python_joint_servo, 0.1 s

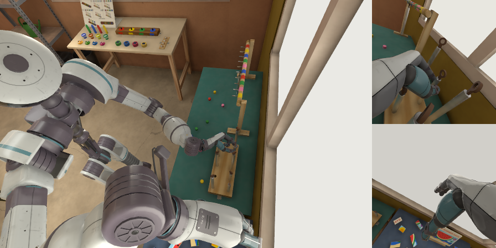R joints 112 49 -66 95 -105 96 -138, 710 -264 745, 0 0 -100, 100 0 0, 119, tips 21 -14 152, 30 130 154, 6 130 155. L joints 23 25 -35 106 -33 -77 141, 723 213 180, 85 -15 -50, -18 -98 0, 3, tips 22 -40 154, 24 -75 155, 9 -54 93. Torso joints 560. Base. Camera 717 -313 1253, -24 50 -83, 96 26 -13
right.servo_j([1.955, 0.858, -1.156, 1.657, -1.833, 1.679, -2.415])
right.gripper.move(0.119)
right.move_thumb(0.021, -0.014, 0.152)
right.move_index(0.030, 0.130, 0.154)
right.move_middle(0.006, 0.130, 0.155)
left.servo_j([0.407, 0.433, -0.605, 1.842, -0.574, -1.341, 2.458])
left.gripper.move(0.003)
left.move_thumb(0.022, -0.040, 0.154)
left.move_index(0.024, -0.075, 0.155)
left.move_middle(0.009, -0.054, 0.093)
torso.move(0.560)
base.move(0.000, 0.000, 0.000)

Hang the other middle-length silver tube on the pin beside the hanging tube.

left.gripper.move(0.000)
left.move_thumb(0.022, -0.045, 0.153)
left.move_index(0.025, -0.070, 0.155)
